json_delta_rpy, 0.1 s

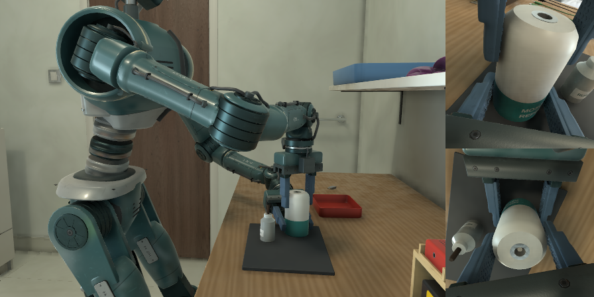R 445 -35 870, 0 0 -100, 86 51 0, 57. L 445 -35 811, 25 -91 -33, -97 -26 0, 57. Base. Camera 376 -945 1129, -12 98 -14, 99 12 0

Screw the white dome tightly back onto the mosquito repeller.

{"right": {"grip": 0.43}, "left": {"grip": 0.43}}
